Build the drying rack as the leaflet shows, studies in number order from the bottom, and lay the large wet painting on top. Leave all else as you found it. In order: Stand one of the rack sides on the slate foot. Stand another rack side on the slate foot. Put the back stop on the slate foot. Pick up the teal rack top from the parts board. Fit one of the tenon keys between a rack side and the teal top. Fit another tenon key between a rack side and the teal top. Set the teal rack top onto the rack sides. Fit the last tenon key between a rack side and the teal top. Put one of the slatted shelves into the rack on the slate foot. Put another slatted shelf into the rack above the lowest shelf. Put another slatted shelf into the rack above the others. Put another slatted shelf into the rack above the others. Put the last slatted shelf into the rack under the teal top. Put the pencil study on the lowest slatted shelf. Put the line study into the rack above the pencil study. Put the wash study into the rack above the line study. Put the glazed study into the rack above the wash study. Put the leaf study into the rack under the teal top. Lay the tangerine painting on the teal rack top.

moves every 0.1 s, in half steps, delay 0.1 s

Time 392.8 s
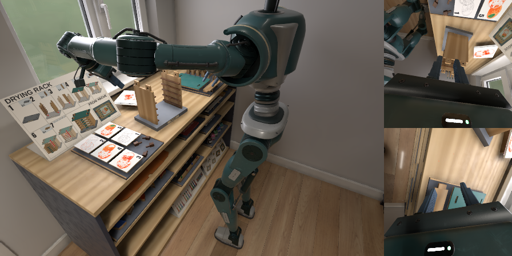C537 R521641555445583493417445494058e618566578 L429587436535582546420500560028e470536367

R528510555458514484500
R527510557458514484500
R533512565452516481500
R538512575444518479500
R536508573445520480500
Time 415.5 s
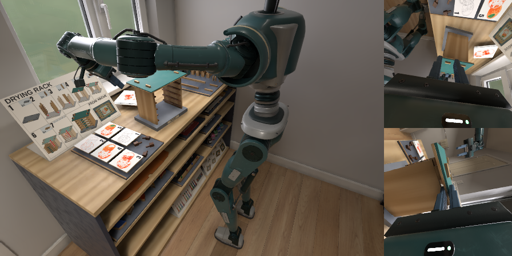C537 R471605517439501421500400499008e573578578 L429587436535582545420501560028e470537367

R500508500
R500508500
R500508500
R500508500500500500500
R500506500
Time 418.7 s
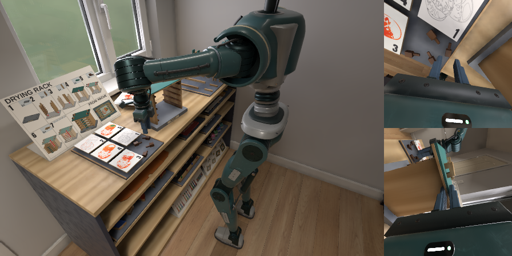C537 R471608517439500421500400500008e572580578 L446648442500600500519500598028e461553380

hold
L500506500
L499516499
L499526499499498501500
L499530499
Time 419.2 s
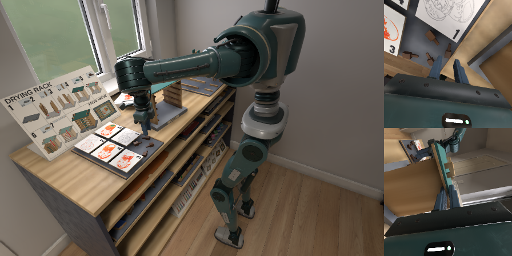C537 R471608517439500421500400500008e572580578 L445650442500600500518500598028e461554381

L500530500500498500500
L500528500
L499522499
L500514500
hold
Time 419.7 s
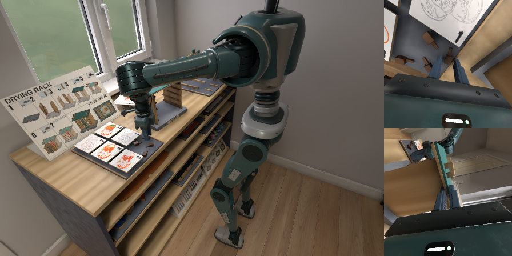C537 R471608517439500421500400500008e572580578 L445657442500600499517501599028e460558383

hold
hold
L500500500500500500472
hold
hold
hold
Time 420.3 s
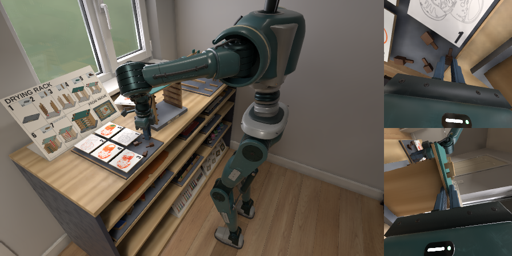C537 R471608517439500421500400500008e572580578 L445658442500600499517501599015e460559384

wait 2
L500496500
L500490500
L499476501500504500500
L496460502500514500500
L492440503500530500500
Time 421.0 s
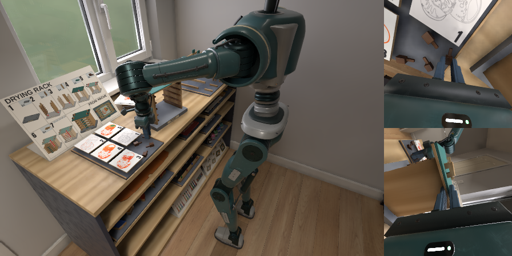C537 R471608517439500421500400500008e572580578 L445656442500600499517501598015e460557383

L485422508501548501500e505462488
L481408512501566501500
L475398513501578501500
L473400518500584500500
L470400527500588500500
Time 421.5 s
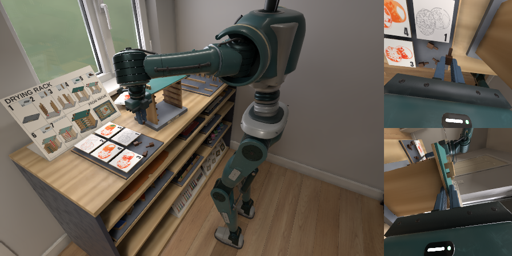C537 R471608517439500421500400500008e572580577 L442637444499600501556500583015e462548378

L468404538499590499500
L465412547500588497500e490466547
L463422556500586497500
L463432561499586499500
L469450567497582500500
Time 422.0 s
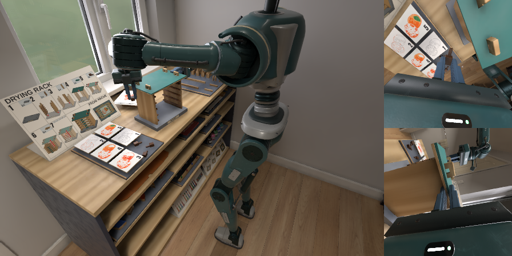C537 R471608517439500421500400500008e572580578 L433611453501600501599498516015e460539387

L476474565499574501500
L483496557500562503500
L491510549502548504500
L495514536503534503500
L497510524501522501500
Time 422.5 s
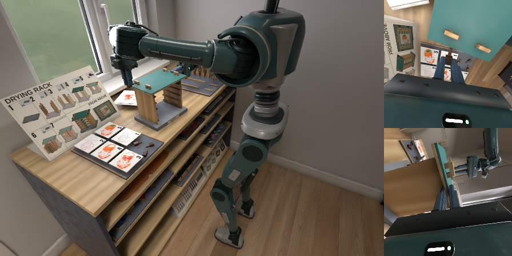C537 R471608517439500421500400500008e572580578 L426603471501600499586499448015e458539404

L498506511500510500500
L499504504500504500500
hold
hold
hold
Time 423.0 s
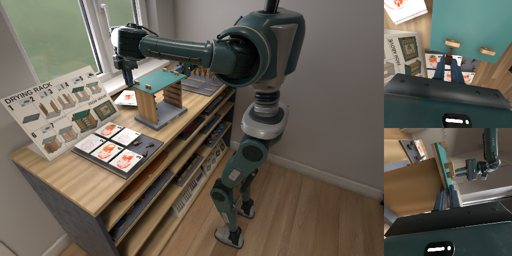C537 R471608517439500421500400500008e572580578 L426605474500600499579499439015e457540407

hold
L501502501503500500500
L504504504
L506504505503500500500
L505502507
L506502508
L508502510
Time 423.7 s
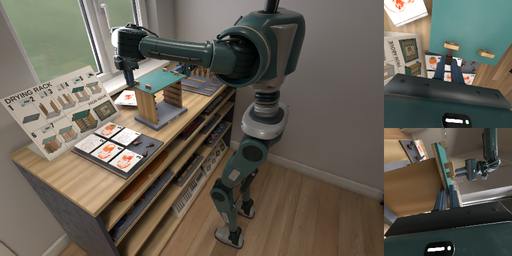C537 R471608517439500421500400500008e572580578 L427605475500600501579500439015e457541407

L508500510
L508500510
L508500510
L506500508
L506498508
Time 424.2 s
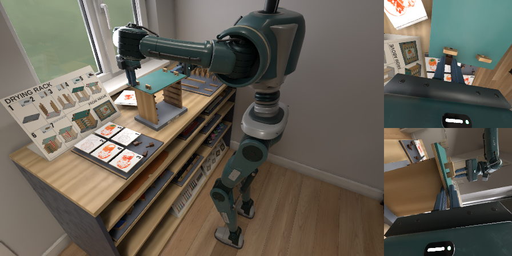C537 R471608517439500421500400500008e572580578 L428605477500600501579500439015e457541409

L507500507
L506500505
hold
L503500503
Le501492501
